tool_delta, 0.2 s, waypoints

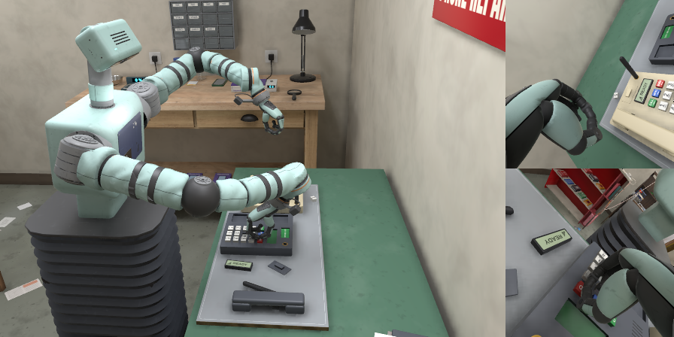R -5 710 1029, 0 100 -4, -100 0 5, 0, tips 15 33 91, 16 43 92, 5 36 62. L 52 543 1395, 0 100 0, -86 0 51, 0, tips 14 -34 90, 17 -43 91, 6 -37 57. Base. Camera 756, -1 43 90, 100 3 0

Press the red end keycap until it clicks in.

R496500484500500500500t500505498i501497498m500500500 L500500499500500500501t500498499i500502499m500500500 B500500500
